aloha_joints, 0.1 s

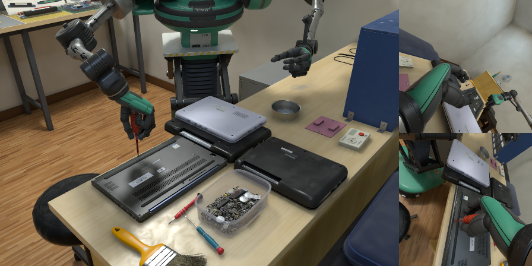R joints 62 43 -50 77 89 -92 -85, 530 -228 89, 10 -14 -99, -33 93 -16, 9, tips 15 33 124, 24 58 125, 6 56 125, -10 43 56, -22 42 51. L joints -66 59 31 138 41 22 95, 363 211 207, 36 -93 -2, -93 -36 -3, 42, tips 15 -18 124, 23 -75 126, 6 -75 125, -10 -40 66, -21 -39 60. Torso joints 228. Base. Camera 1373 -137 584, -85 8 -51, 11 99 -2
[-1.157, 1.022, 0.549, 2.401, 0.716, 0.387, 1.656, 0.44, 0.015, -0.018, 0.124, 0.023, -0.075, 0.126, 0.006, -0.075, 0.125, -0.010, -0.040, 0.066, -0.021, -0.039, 0.060, 1.089, 0.744, -0.875, 1.348, 1.558, -1.597, -1.478, 0.10, 0.015, 0.033, 0.124, 0.024, 0.058, 0.125, 0.006, 0.056, 0.125, -0.010, 0.043, 0.056, -0.022, 0.042, 0.051, 0.228, 0.000, 0.000, 0.000]

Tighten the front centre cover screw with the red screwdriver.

[-1.156, 1.022, 0.548, 2.401, 0.717, 0.386, 1.655, 0.44, 0.015, -0.018, 0.125, 0.023, -0.075, 0.126, 0.006, -0.075, 0.125, -0.010, -0.041, 0.066, -0.021, -0.039, 0.060, 1.014, 0.812, -0.830, 1.461, 1.517, -1.453, -1.165, 0.01, 0.017, 0.049, 0.118, 0.022, 0.049, 0.122, 0.006, 0.052, 0.123, -0.010, 0.044, 0.056, -0.021, 0.042, 0.050, 0.227, 0.000, 0.000, 0.000]
